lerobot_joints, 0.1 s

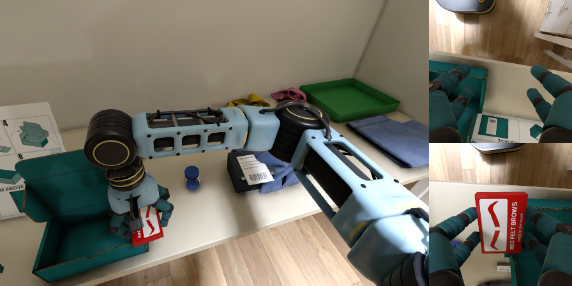R joints 87 21 -82 103 89 -98 -3, 408 -16 906, -1 -1 -100, 9 100 -1, 54, tips 19 -34 130, 19 36 131, -19 36 131, -19 -34 131. L joints 85 70 -69 126 99 -105 -33, 378 257 959, 0 0 -100, -1 100 0, 75, tips 18 46 131, 19 -46 131, -19 -46 131, -19 46 132. Torso joints 611. Base. Head -27 40. Camera 129 -38 1321, 68 -35 -64, -45 -89 0
{"right_j1.pos": 87.1, "right_j2.pos": 21.2, "right_j3.pos": -82.0, "right_j4.pos": 103.1, "right_j5.pos": 89.3, "right_j6.pos": -97.8, "right_j7.pos": -3.1, "right_grip.pos": 48, "right_thumb_x.pos": 19.0, "right_thumb_y.pos": -33.7, "right_thumb_z.pos": 130.4, "right_index_x.pos": 18.6, "right_index_y.pos": 36.1, "right_index_z.pos": 131.0, "right_middle_x.pos": -18.6, "right_middle_y.pos": 36.0, "right_middle_z.pos": 130.9, "right_ring_x.pos": -18.6, "right_ring_y.pos": -34.0, "right_ring_z.pos": 130.7, "left_j1.pos": 85.2, "left_j2.pos": 69.9, "left_j3.pos": -68.6, "left_j4.pos": 125.5, "left_j5.pos": 98.5, "left_j6.pos": -104.8, "left_j7.pos": -33.3, "left_grip.pos": 67, "left_thumb_x.pos": 18.1, "left_thumb_y.pos": 45.8, "left_thumb_z.pos": 130.8, "left_index_x.pos": 18.6, "left_index_y.pos": -45.6, "left_index_z.pos": 131.5, "left_middle_x.pos": -18.6, "left_middle_y.pos": -45.6, "left_middle_z.pos": 131.3, "left_ring_x.pos": -18.6, "left_ring_y.pos": 45.8, "left_ring_z.pos": 131.5, "t1.pos": 610.7, "forward.pos": 0.0, "left.pos": 0.0, "turn_left.pos": 0.0, "pan.pos": -26.9, "tilt.pos": 40.0}

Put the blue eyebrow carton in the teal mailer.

{"right_j1.pos": 87.8, "right_j2.pos": 8.7, "right_j3.pos": -84.3, "right_j4.pos": 86.9, "right_j5.pos": 87.4, "right_j6.pos": -94.8, "right_j7.pos": -4.4, "right_grip.pos": 35, "right_thumb_x.pos": 19.0, "right_thumb_y.pos": -22.7, "right_thumb_z.pos": 128.4, "right_index_x.pos": 18.6, "right_index_y.pos": 17.2, "right_index_z.pos": 127.9, "right_middle_x.pos": -18.6, "right_middle_y.pos": 19.3, "right_middle_z.pos": 127.9, "right_ring_x.pos": -18.6, "right_ring_y.pos": -19.4, "right_ring_z.pos": 127.9, "left_j1.pos": 85.4, "left_j2.pos": 69.8, "left_j3.pos": -68.5, "left_j4.pos": 125.4, "left_j5.pos": 98.7, "left_j6.pos": -105.0, "left_j7.pos": -33.3, "left_grip.pos": 67, "left_thumb_x.pos": 18.1, "left_thumb_y.pos": 45.9, "left_thumb_z.pos": 130.8, "left_index_x.pos": 18.6, "left_index_y.pos": -45.4, "left_index_z.pos": 131.2, "left_middle_x.pos": -18.6, "left_middle_y.pos": -45.6, "left_middle_z.pos": 131.1, "left_ring_x.pos": -18.6, "left_ring_y.pos": 45.3, "left_ring_z.pos": 131.4, "t1.pos": 609.2, "forward.pos": 0.0, "left.pos": 0.0, "turn_left.pos": 0.0, "pan.pos": -26.7, "tilt.pos": 40.0}
